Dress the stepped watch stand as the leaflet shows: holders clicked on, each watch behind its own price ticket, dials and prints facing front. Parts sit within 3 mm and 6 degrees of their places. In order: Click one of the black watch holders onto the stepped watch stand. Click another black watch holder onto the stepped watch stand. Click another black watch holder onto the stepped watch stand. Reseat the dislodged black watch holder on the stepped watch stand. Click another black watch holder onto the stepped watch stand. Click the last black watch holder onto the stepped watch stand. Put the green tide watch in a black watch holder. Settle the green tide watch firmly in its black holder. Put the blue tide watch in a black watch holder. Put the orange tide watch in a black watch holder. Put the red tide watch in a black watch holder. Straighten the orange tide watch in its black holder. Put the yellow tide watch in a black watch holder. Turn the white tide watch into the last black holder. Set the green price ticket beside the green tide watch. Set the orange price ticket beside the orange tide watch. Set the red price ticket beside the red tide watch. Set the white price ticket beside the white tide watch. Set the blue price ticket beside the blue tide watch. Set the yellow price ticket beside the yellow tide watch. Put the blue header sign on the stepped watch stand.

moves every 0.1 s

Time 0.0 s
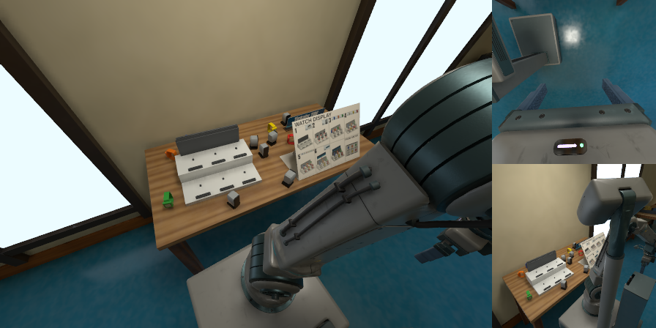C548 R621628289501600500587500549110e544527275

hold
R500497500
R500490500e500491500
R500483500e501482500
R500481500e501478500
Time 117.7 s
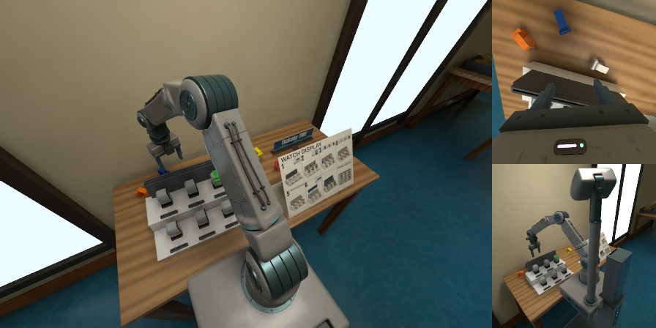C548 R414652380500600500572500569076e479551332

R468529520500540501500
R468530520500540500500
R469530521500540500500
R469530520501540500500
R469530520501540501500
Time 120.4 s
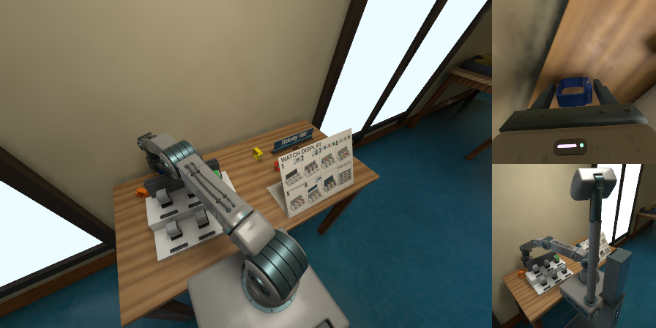C548 R388695398499600500589501455076e448604341

R500500500
hold
hold
hold
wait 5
R500494499
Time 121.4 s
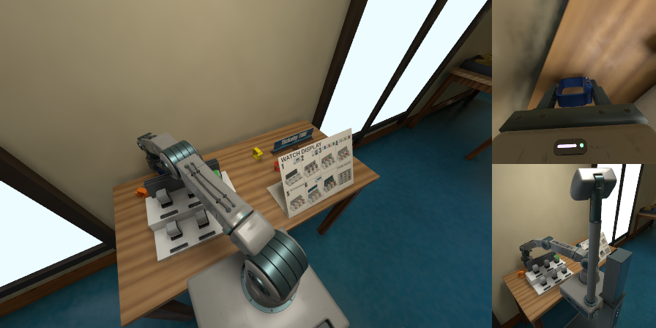C548 R388695398499600500589501455060e448604341

R501487497500501500500
R502474493500502500500
R503463487500504500500e506461494
R504451479500507500500
R506445472500509499500
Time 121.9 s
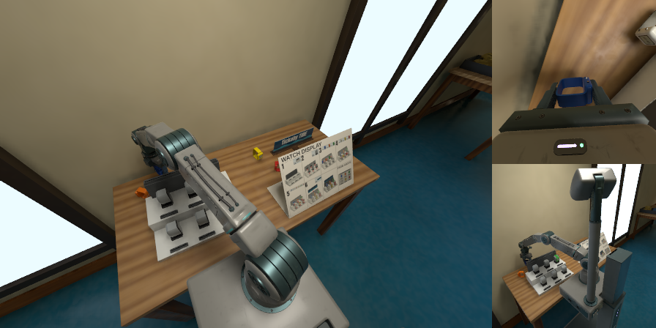C549 R389681393498600501587502450060e451588338

R506442469499510499500
R506442468499510499500
R506443467499510500500
R507444466500511500500
R507449463500512499500
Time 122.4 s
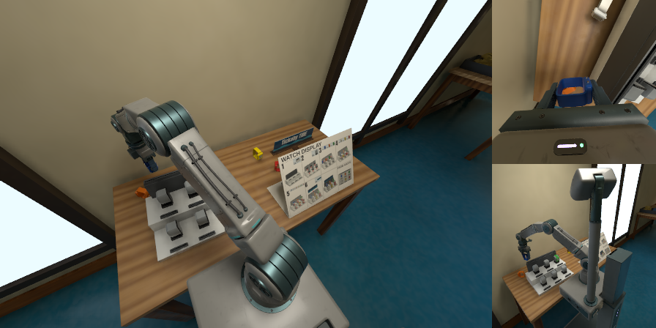C548 R392652376499600501576501436060e457561324

R508456459499513499500
R509468452499515499500
R510481446500517500500
R510499446500517500500
R509515451500515500500
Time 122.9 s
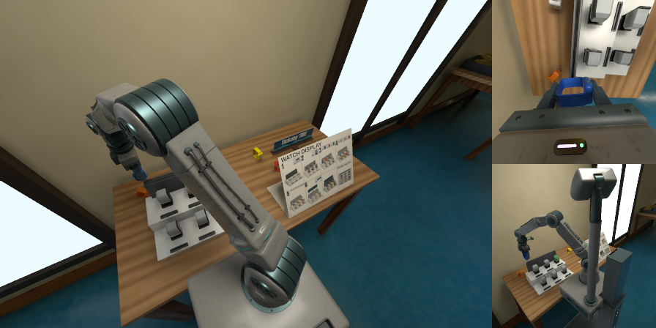C548 R397639352499600501556501417060e464544307

R507532463499512499500
R505542474499509499500
R503544486
R501537493500502500500
R501524497
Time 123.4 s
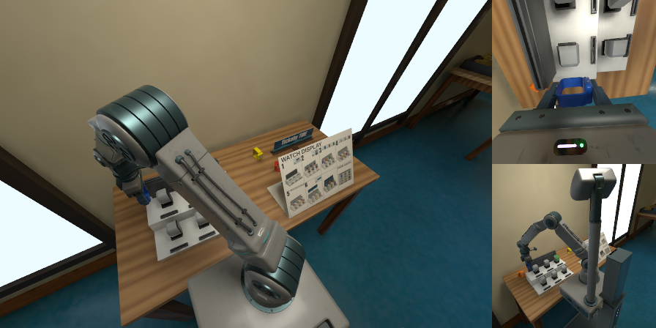C548 R400657340500600500545500411060e460546303

R500513499
hold
R500501500
hold
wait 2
R500507503500500501500
